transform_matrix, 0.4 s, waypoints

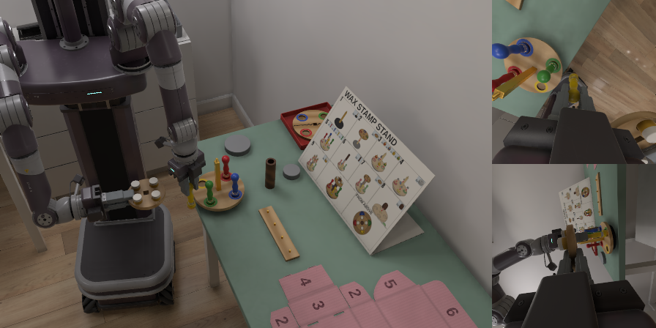R 449 163 168, -13 99 0, -1 0 -100, 11. L 401 324 133, 1 1 -100, 62 -78 0, 23. Base. Camera 1444 370 1279, -70 8 -71, 11 99 0
right matrix: 0.991 -0.006 -0.130 0.449 0.130 -0.001 0.991 0.163 -0.006 -1.000 0.000 0.168; gripper: 0.011
left matrix: 0.783 0.622 0.009 0.401 0.622 -0.783 0.006 0.324 0.011 0.001 -1.000 0.133; gripper: 0.023
base: 0.000 0.000 0.000

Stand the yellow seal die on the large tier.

right matrix: 0.991 -0.006 -0.136 0.449 0.136 -0.003 0.991 0.164 -0.006 -1.000 -0.003 0.168; gripper: 0.000
left matrix: 0.783 0.622 0.005 0.323 0.622 -0.783 0.000 0.347 0.004 0.003 -1.000 0.131; gripper: 0.000
